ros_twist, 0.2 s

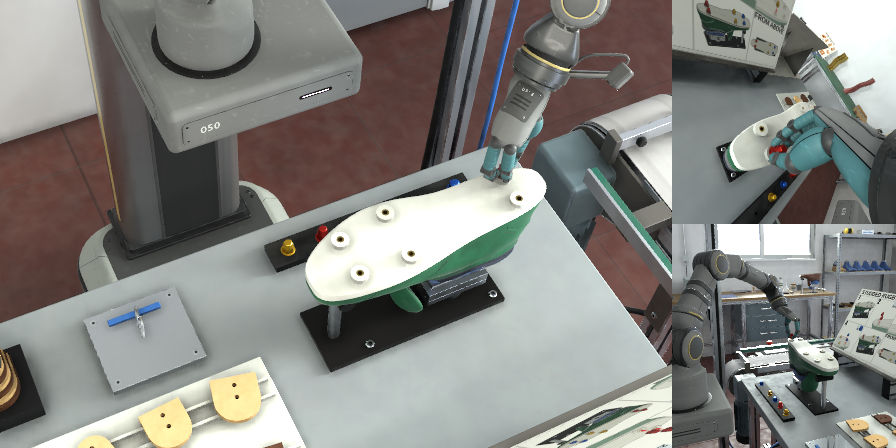R 479 211 206, 0 0 -100, 43 -90 0, 7, tips 12 28 104, 20 46 105, 5 50 106. Base. Camera 1105 -370 1223, -51 29 -81, 44 90 5

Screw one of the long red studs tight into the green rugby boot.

twist: {linear: {x: -0.005, y: -0.003, z: -0.001}, angular: {x: 0.01, y: -0.01, z: 0.11}}
gripper: {position: 0.000}
thumb: {thumb_x: -0.010, thumb_y: -0.038, thumb_z: 0.012}
index: {index_x: 0.003, index_y: 0.008, index_z: 0.005}
middle: {middle_x: 0.003, middle_y: 0.027, middle_z: 0.015}
cmd_vel: {linear: {x: 0.000, y: 0.000}, angular: {z: 0.00}}
